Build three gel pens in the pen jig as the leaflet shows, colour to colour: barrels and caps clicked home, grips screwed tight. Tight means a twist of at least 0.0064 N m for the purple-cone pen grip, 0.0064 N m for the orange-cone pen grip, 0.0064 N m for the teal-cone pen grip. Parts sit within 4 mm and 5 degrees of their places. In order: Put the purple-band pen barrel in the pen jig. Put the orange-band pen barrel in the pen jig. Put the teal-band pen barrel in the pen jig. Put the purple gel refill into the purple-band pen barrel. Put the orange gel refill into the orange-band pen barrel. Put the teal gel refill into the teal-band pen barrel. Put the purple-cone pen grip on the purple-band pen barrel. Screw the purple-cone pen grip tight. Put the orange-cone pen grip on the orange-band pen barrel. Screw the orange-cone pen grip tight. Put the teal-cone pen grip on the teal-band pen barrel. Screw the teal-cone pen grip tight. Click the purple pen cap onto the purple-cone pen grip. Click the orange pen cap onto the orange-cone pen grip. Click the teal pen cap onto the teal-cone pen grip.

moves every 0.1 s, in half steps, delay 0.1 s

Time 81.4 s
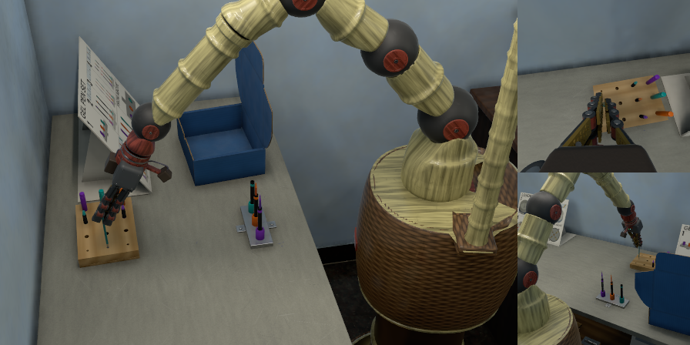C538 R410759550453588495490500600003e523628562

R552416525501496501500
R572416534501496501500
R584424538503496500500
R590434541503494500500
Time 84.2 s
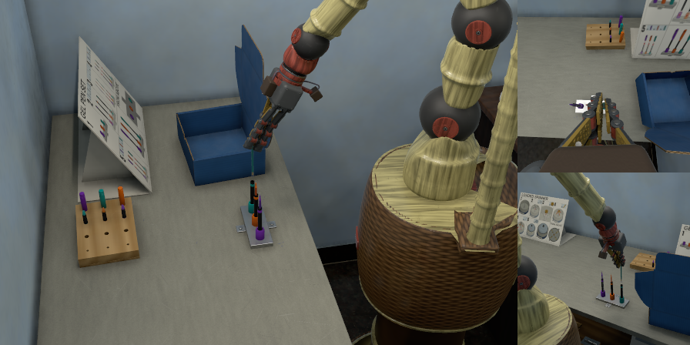C538 R495739588454588488473499596003e590598574

R504506501
R501508501
R501508501
R503508500
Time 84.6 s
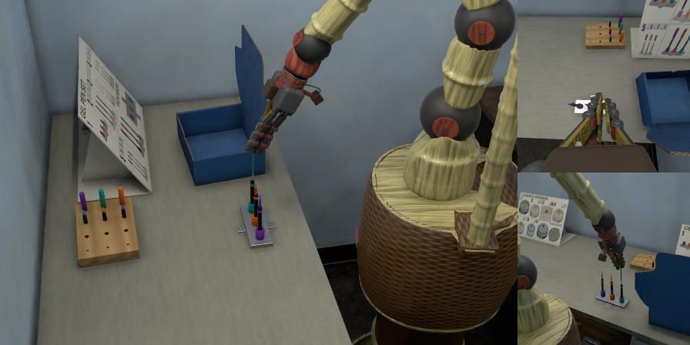C538 R495741588454588488473499596003e588599574

R503506500
R503506500
hold
hold
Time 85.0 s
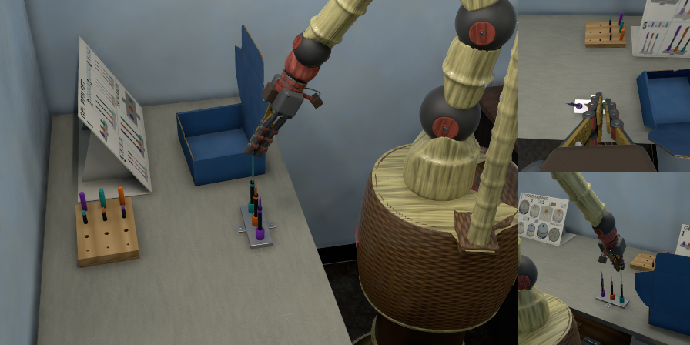C538 R495743588454588488474499596003e587600575

hold
R503514500
R503532500
R503548500
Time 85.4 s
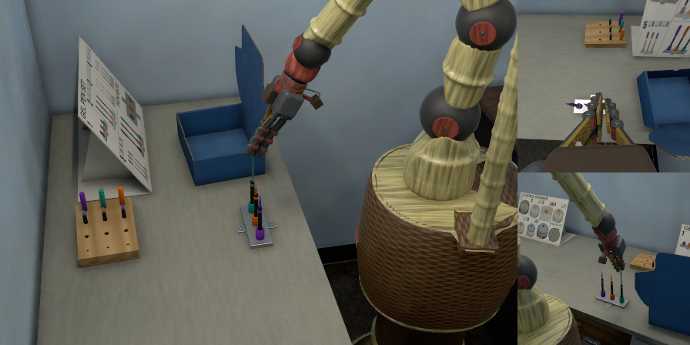C538 R495745588454588488473499596003e585602575

R503552503
R503554503
R504552501
R503544500
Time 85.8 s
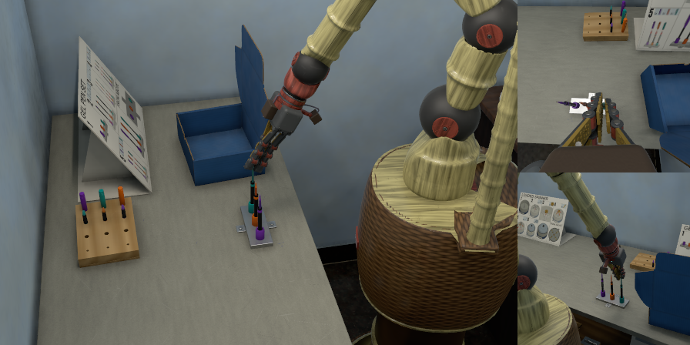C538 R495757588454588488473500596003e580610577

R503532500
R503516500
hold
hold
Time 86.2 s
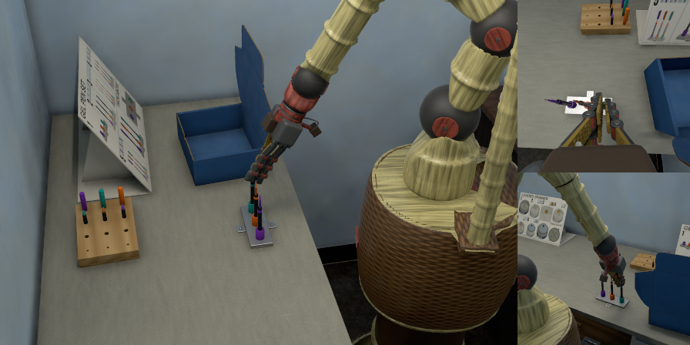C538 R495763588453588488474499596003e579614578

R503498500500500500516
hold
hold
hold
hold
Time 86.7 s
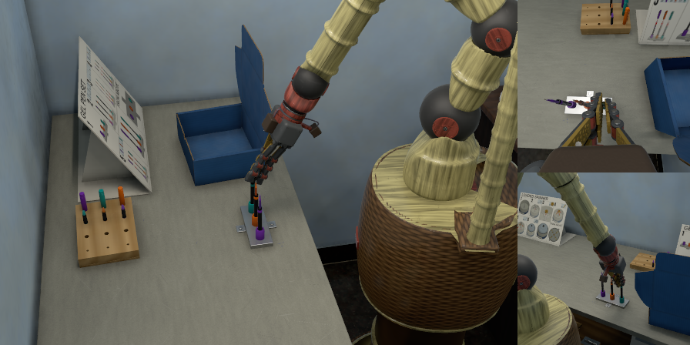C538 R495763588454588488474499596011e579614578

hold
hold
hold
hold
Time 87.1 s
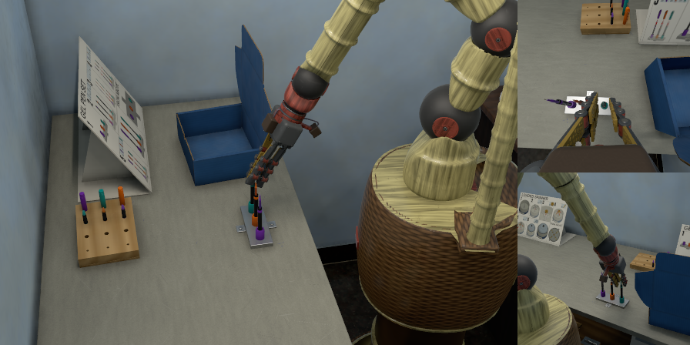C538 R495763588454588488474499596022e579614578

hold
hold
R501478501500500500503e513494493
R501458501
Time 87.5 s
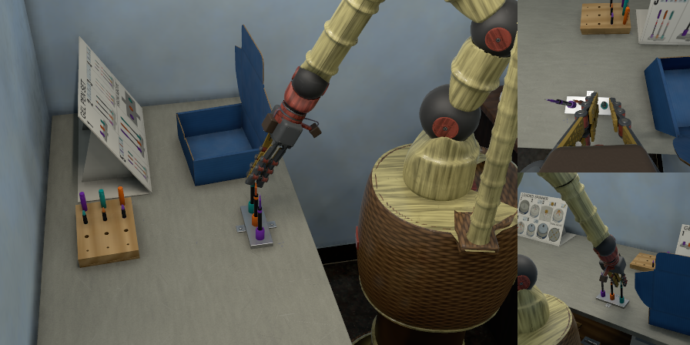C538 R495762588454588488474499596022e580614577

R503432500
R500422500
R486416503501502499500
R469420505501502496500
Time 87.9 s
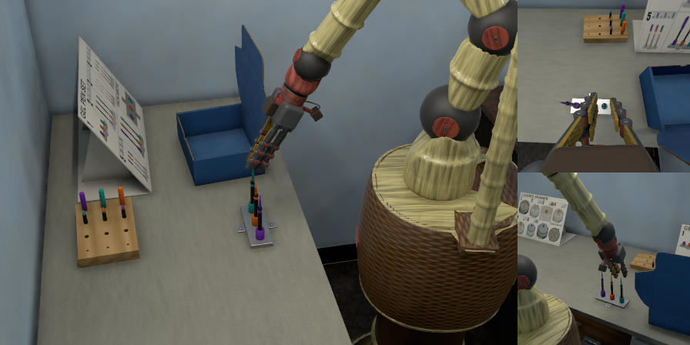C538 R494747588454588489474499597025e586604575

R442432506503500492500
R418448507507498487500
R398468504512496486500
R390486498516494488500
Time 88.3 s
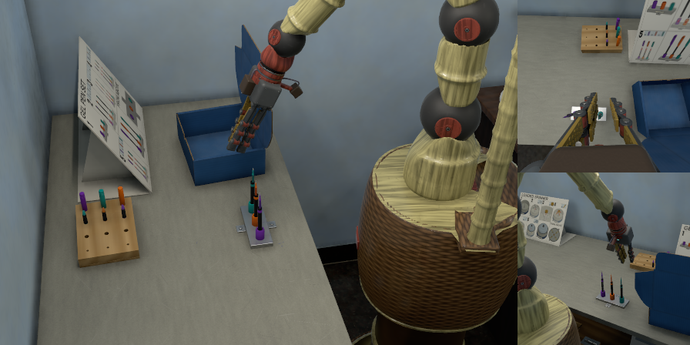C538 R479736589461592493473496596025e576599576

R390504492514496492500
R393514490511498497500
R397522485504504499500
R398526484499510499500
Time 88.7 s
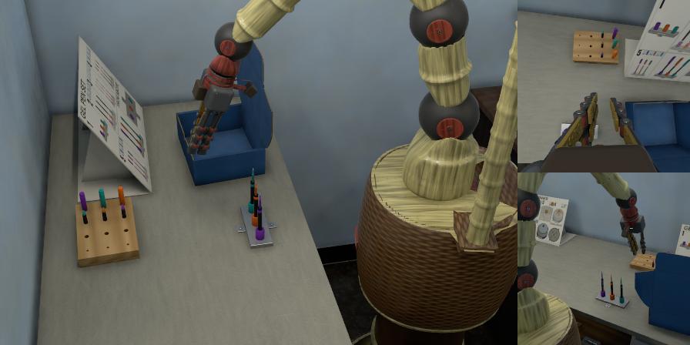C538 R455739586466594500472490595025e557605575

R398532484493518493500
R401538484489522488500
R410540484489526483500
R418540484492526477500
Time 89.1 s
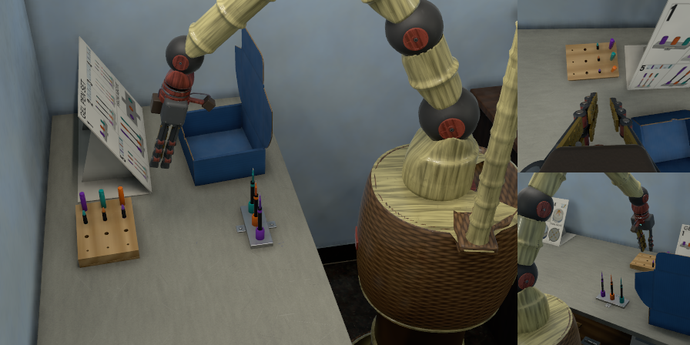C538 R435747582476597499486497599025e535617575

R423544483495524474500
R424554485496522473500
R434560486499518479500
R448564489500512486500
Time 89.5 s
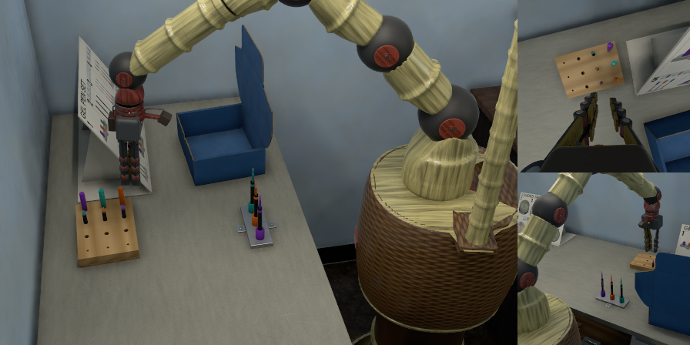C538 R418759578496600500501500600025e514638574

R470550495500506494500
R489534500500502497500
R499514501
hold
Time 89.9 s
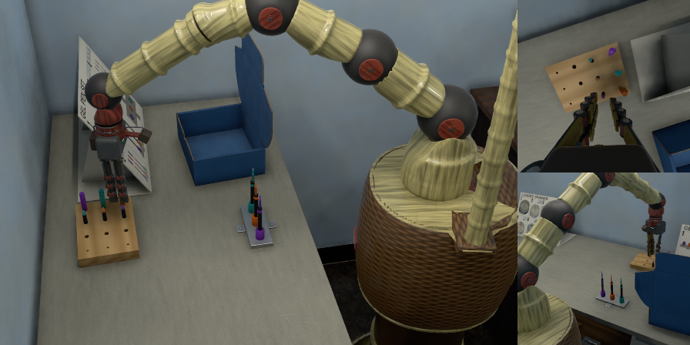C538 R414767577500600500504500600025e507647573

hold
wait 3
R503498503
hold
hold
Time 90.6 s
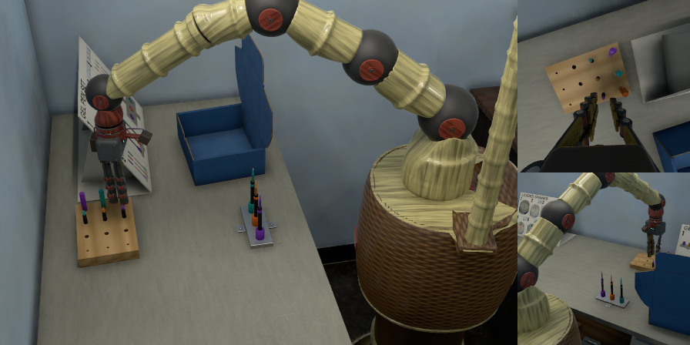C538 R414768577499600500504500600025e507647573

hold
R504508501
R506522503
R507534502
R504534501
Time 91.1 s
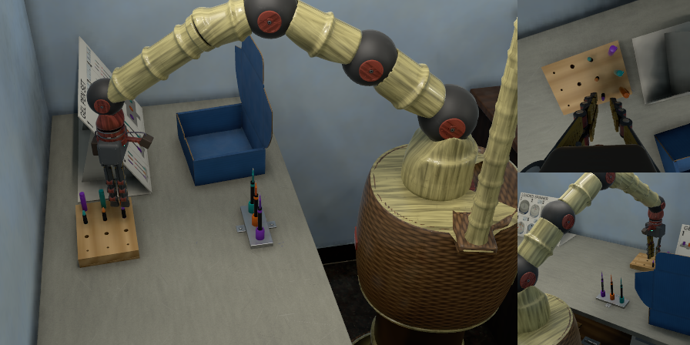C538 R414772578500600500504500600025e506649574

R501534501
R503534503
R504530501
R504522501
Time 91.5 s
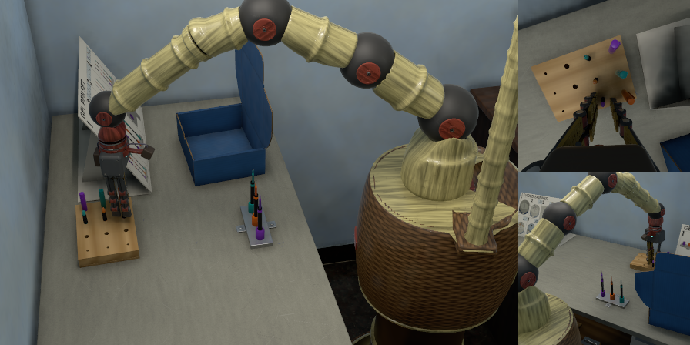C538 R414780578500600500504500600025e503653574

R501510501
hold
hold
R504496501499500501475
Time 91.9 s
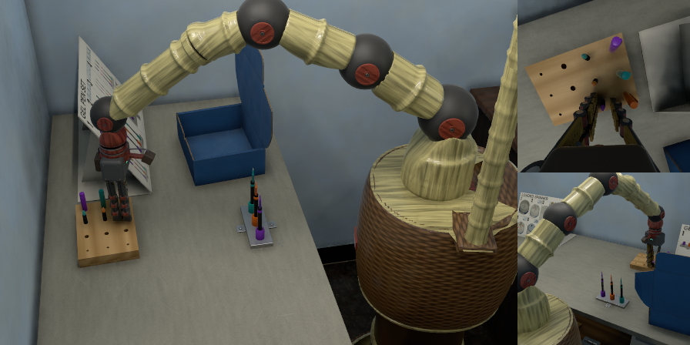C538 R414782578499600500504500600025e503654574

hold
hold
hold
hold
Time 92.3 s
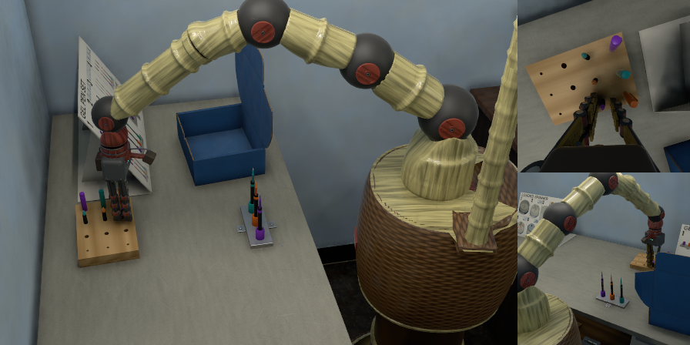C538 R414782578499600500504500600024e503654574

hold
hold
hold
hold
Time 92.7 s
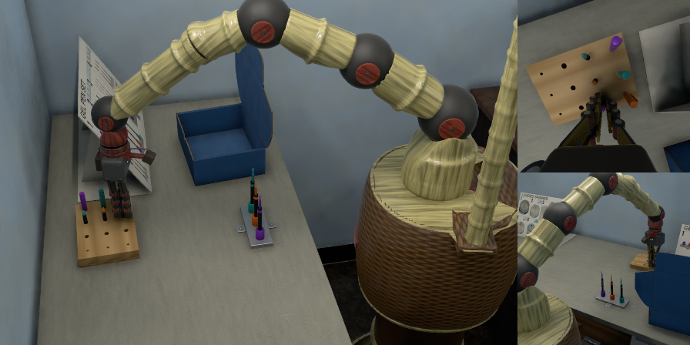C538 R414782578499600500504500600007e503654574

hold
hold
hold
R503482500
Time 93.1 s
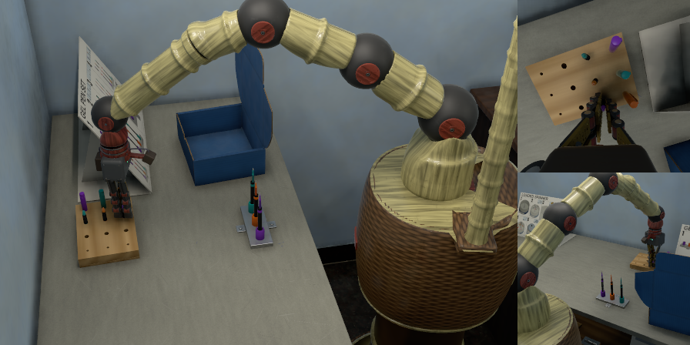C538 R414782578499600500504500600006e503654574

R506468500500498500500
R516450499500486500500
R531440495500472500500
R545424489501456504500
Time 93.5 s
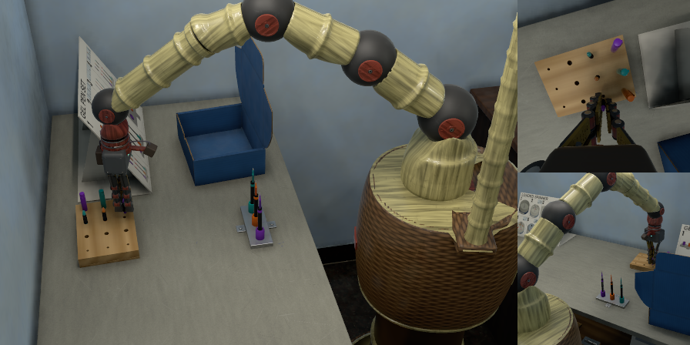C538 R417773577498600500494500600006e507647573

R557412487503444509500
R562406487504436510500
R564410486505436511500
R562416487507436513500
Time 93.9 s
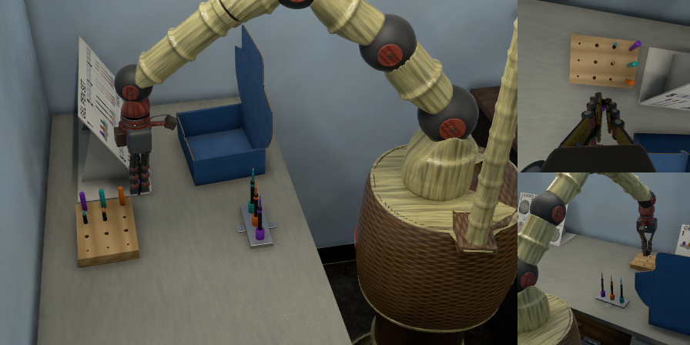C538 R429755574490600501453495588006e523627571

R562418487508436514500
R564422488510436516500
R565424487511436514500
R567430488514436512500
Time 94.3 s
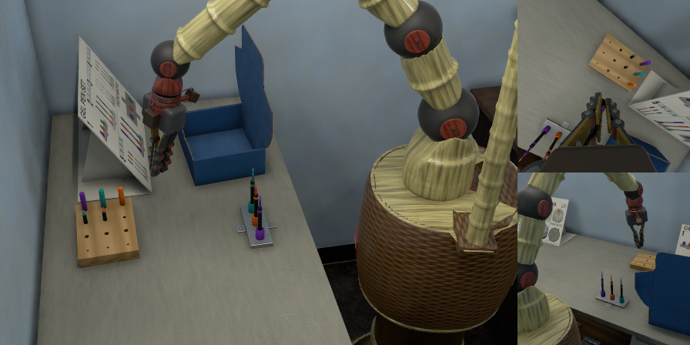C538 R443740571478598500420482557006e544611570

R565434490515436507500
R567444491517436503500
R568450490516436499500
R569462491514436495500
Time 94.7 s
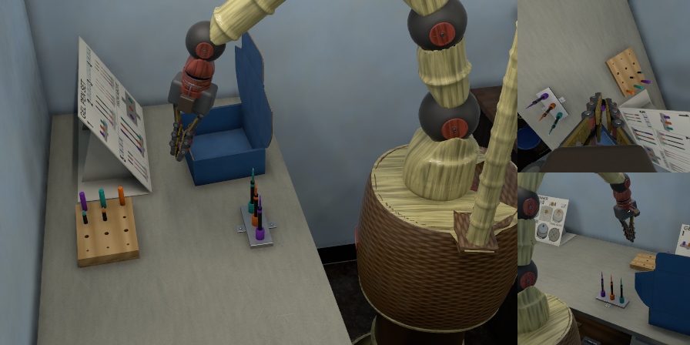C538 R457728569473596500404474513006e562603569

R569470491514436489500
R568482493514436486500
R568492493513436485500
R569504491509438483500
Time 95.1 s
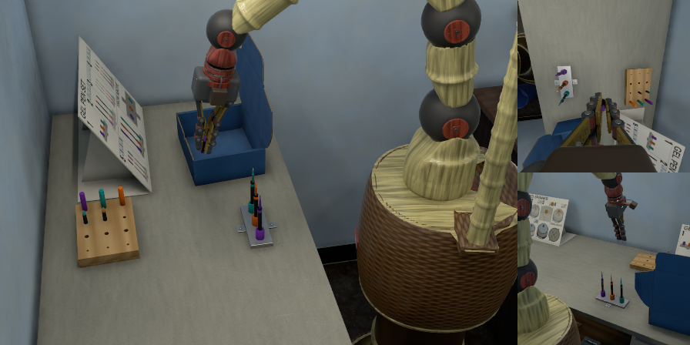C538 R471724568481598500408482466006e572599569

R571512493509438480500
R571520493507436482500
R572530491506436483500
R572542491503436486500
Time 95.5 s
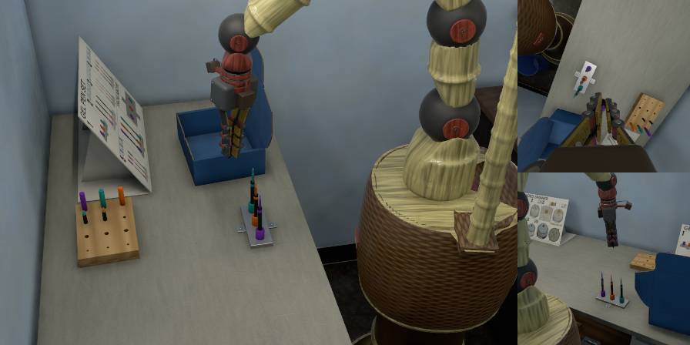C538 R485729566493600500431495428006e575599568

R571550490502436487500
R564560491500442492500
R552564494501452496500
R533556496500472500500
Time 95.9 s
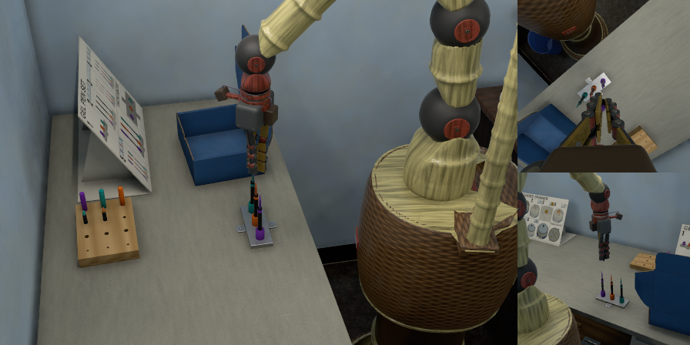C538 R498741564499600500466500406006e574600568

R514540500500488500500
R504520501
hold
hold
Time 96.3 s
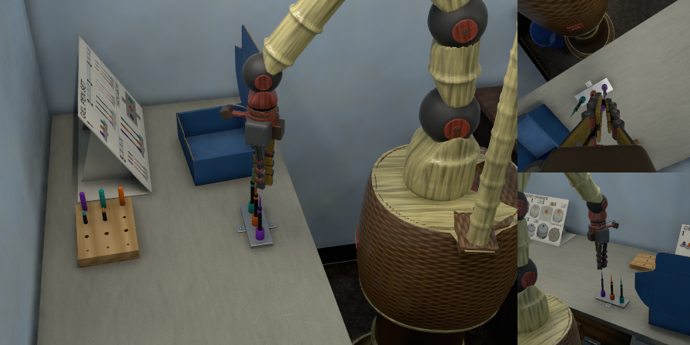C538 R499747564500600501471500404006e570601567

hold
R503496503
hold
R499500501
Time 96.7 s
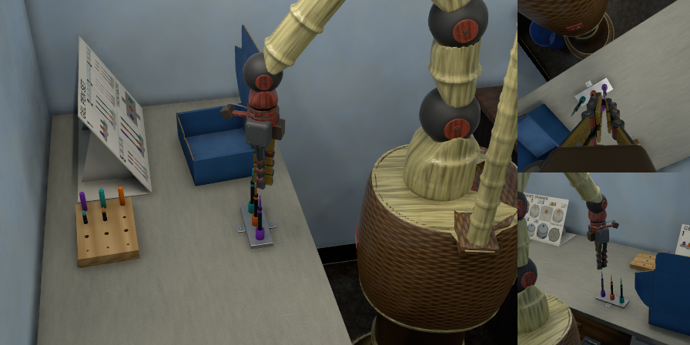C538 R499747564499600501471500404006e570601567

R497502500499500501500
R499504499
R500504500
R500506500
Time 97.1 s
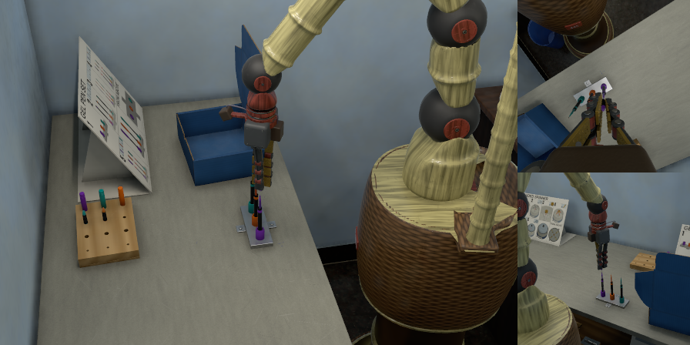C538 R499749563499600500471500404006e569601567

R500506500
R501506501
R503506503
hold
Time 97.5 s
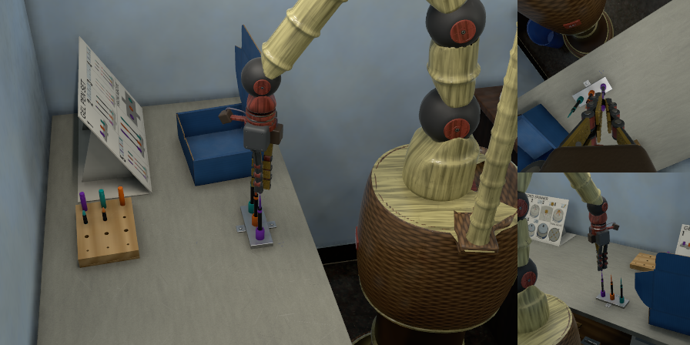C538 R498750563499600500471500404006e567602567

hold
hold
R503510500
R501522499
R500528500
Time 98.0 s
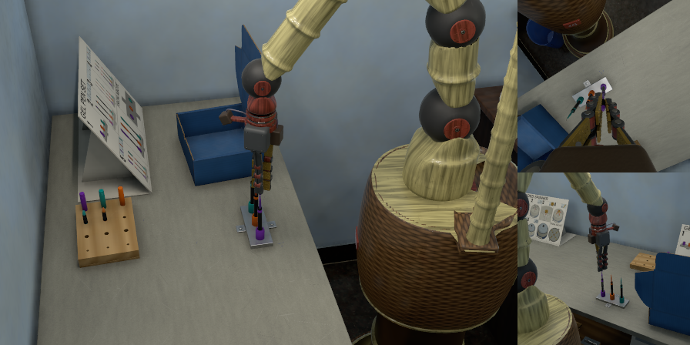C538 R499752563499600500471500404006e565603567

R501524501
R503522503
R504522501
R503518503
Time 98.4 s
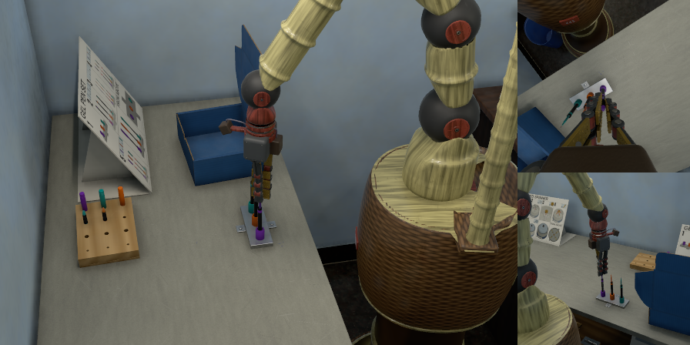C538 R498758563499600500471500404006e560605567

R501514501500504503500
R501506501500524500500
R503500503499550499500
R503498503497582497500
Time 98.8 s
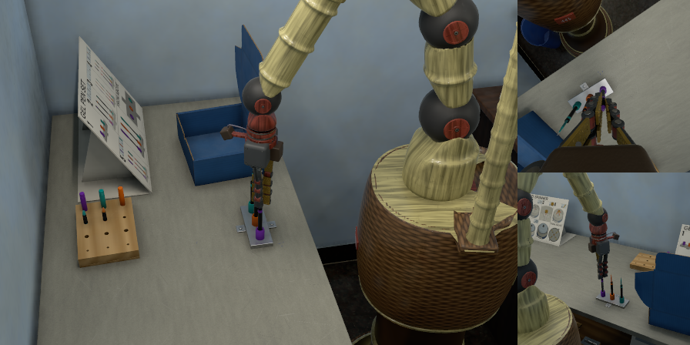C538 R498761563499600500460500408006e559606567

R503498503499606499500
R503498503500618497500
R504498501500622497500
R504498501499622499500
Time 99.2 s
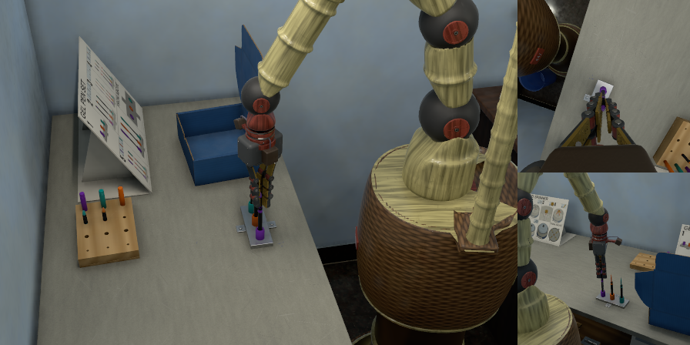C538 R498761563499600500408499461006e558606567

R504496501500620500500
R503496503499620499500
R503496503499622499500
R503496503499622499500
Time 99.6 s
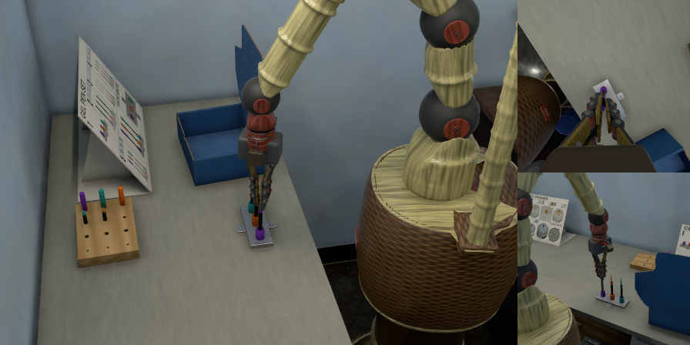C538 R498761563500600500411500545006e559606567

R503496503500620500500
R504496501500620500500
R503496500500620500500
R503496500499622499500
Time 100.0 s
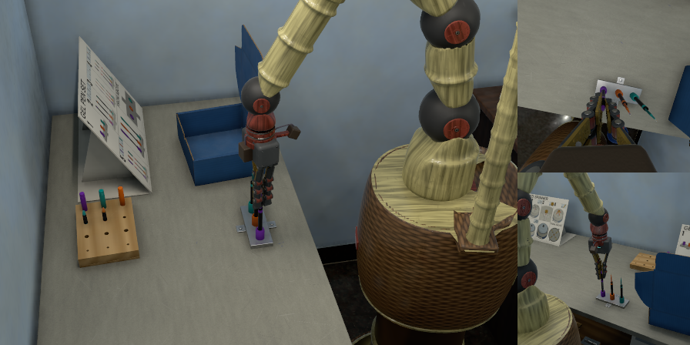C538 R499761564499600500477500597006e559607567

R501496501497622500500
R503496503499620501500
R504496501500620500500
R503496500500620500500e489500500
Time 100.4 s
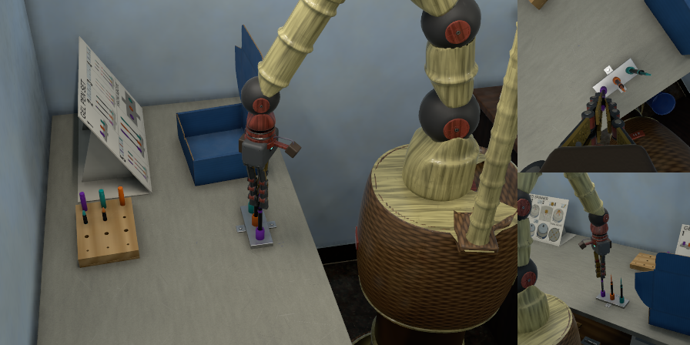C538 R499761564500600500559500581006e559607567

R503496500500622500500
R501498501500622500500
R501496501500620500500
R503496500500620500500
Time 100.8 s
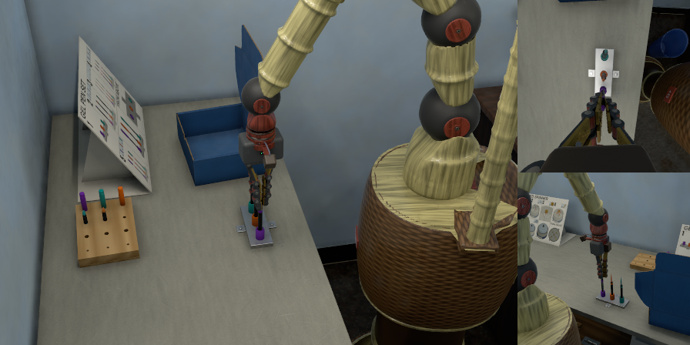C538 R499761563500600500600500506006e558606567

R503496500500620500500
R501496501500620500500
R501496501500618500500
R501496501500598500500
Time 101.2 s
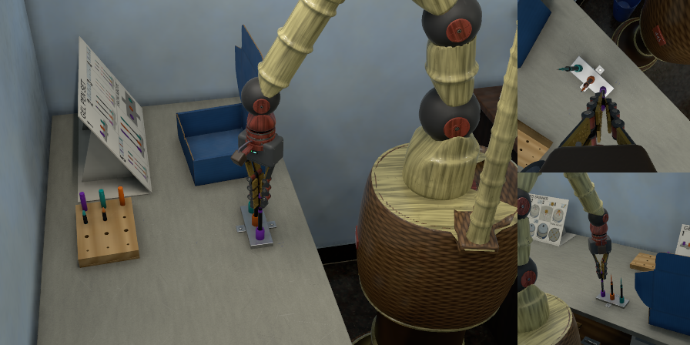C538 R499761563500600500570500428006e558606567

R501496501500570500500
R504496501500538500500
R504496501500514500500
hold
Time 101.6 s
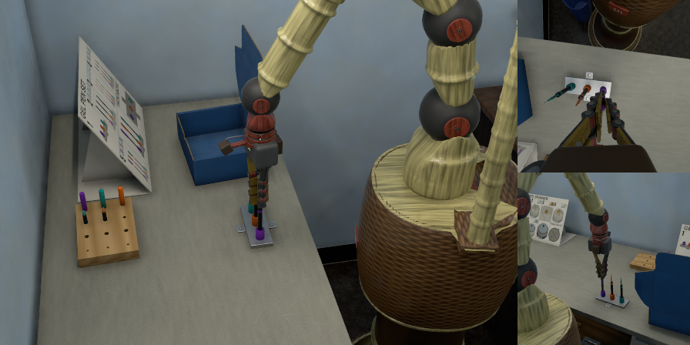C538 R499761563499600500533500406006e559606567

hold
R501496501500500500511
hold
hold
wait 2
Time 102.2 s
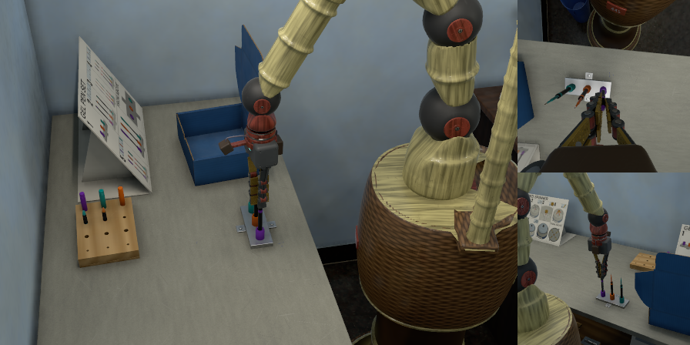C538 R499761563499600500532500405010e559606567

R503498503
hold
hold
R501496501500486500500
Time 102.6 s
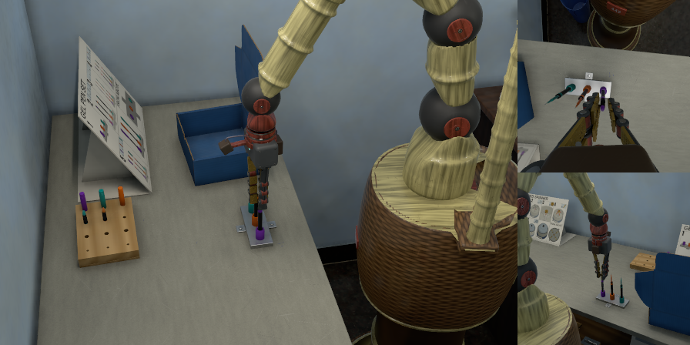C538 R499761563499600500533500405017e559606567

R501496501500464500500
R504496501500434500500
R504496501500404500500
R503496503500386500500
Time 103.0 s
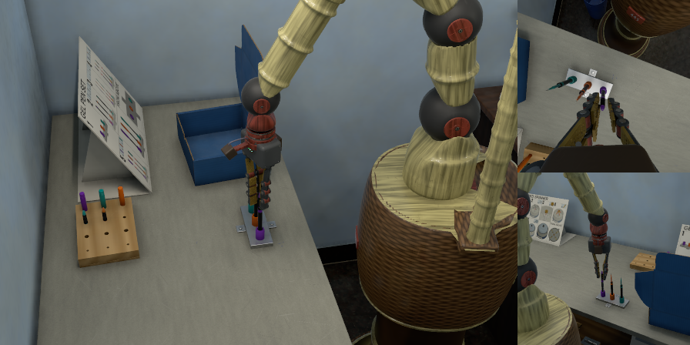C538 R499761563500600500570500429017e559606567

R503496503500380500500
R503496503499380501500
R503496503499380501500
R503496503500380500500
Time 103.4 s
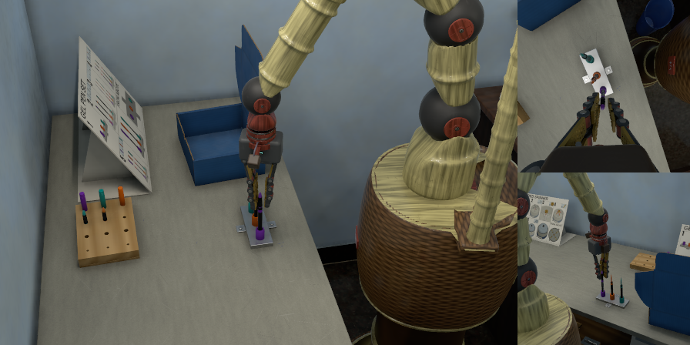C538 R499761563499600499600501507017e559606567

R500498503500380500500
R500498503500380500500
R503498503500380500500
R503496503500378500500
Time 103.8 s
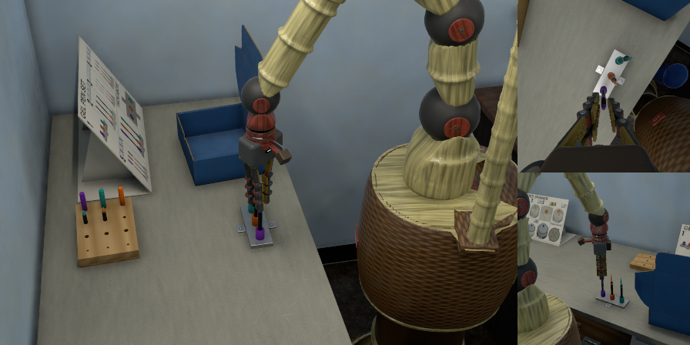C538 R499761563500600500560500580017e559607567

R501496501500378500500
R500498503499380501500
R500498503499380501500
R501496501500380500500
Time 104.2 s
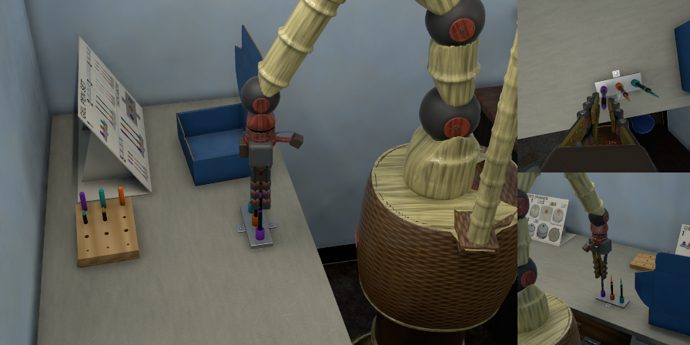C538 R498761564500600499477501597017e559607567

R500496500501380501500
R500498500500378500500
R501498501500378500500
R501498501499380501500
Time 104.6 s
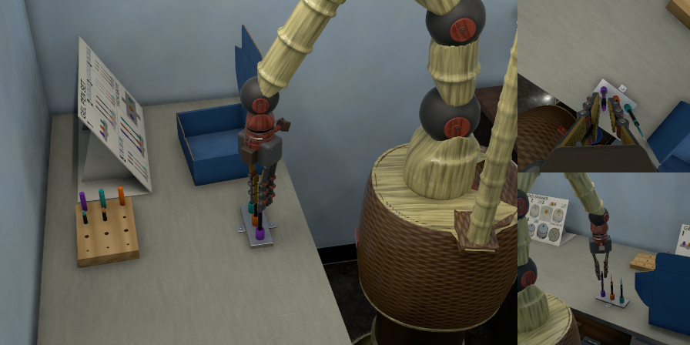C538 R498761563500600500411500545017e559607567

R503496500499380501500
R504496501500392500500
R504496501500416500500
R501498501500446500490
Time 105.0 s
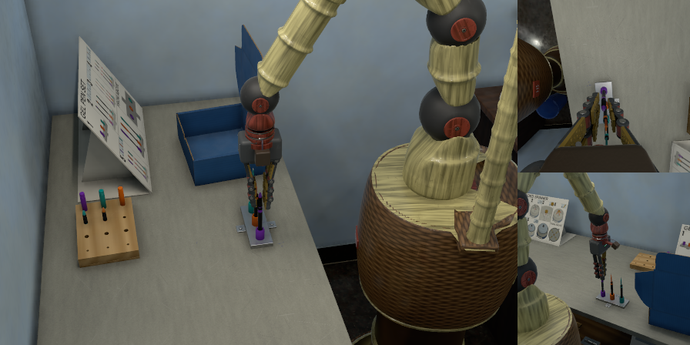C538 R498761563500600500404500472017e559607567

R501498501499476501500
hold
R503496503500500500500
hold
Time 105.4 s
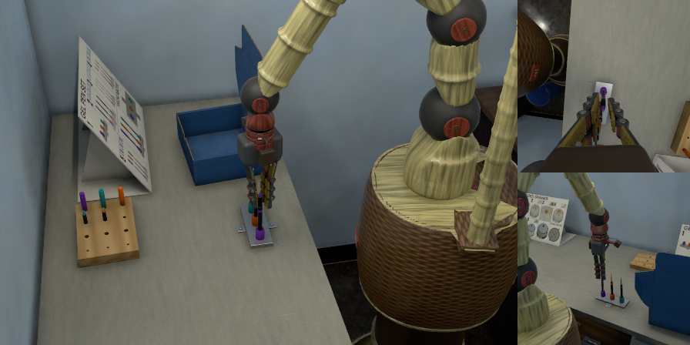C538 R498761563500600499408500461013e559607567

hold
hold
hold
R501498501500514500500
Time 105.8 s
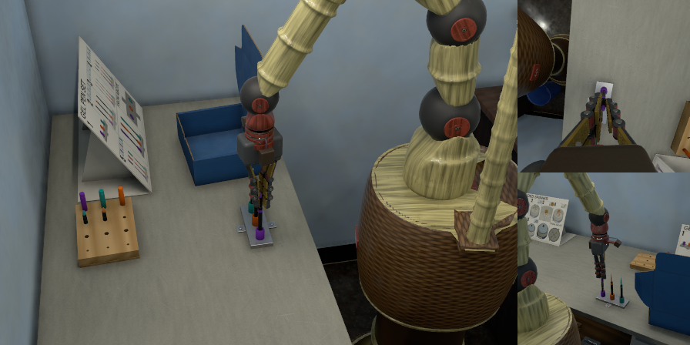C538 R498761563500600500408500461008e559607567

R501498501500536500500
R501500501500566500500
R503500503500596500500
R503502503500614500500
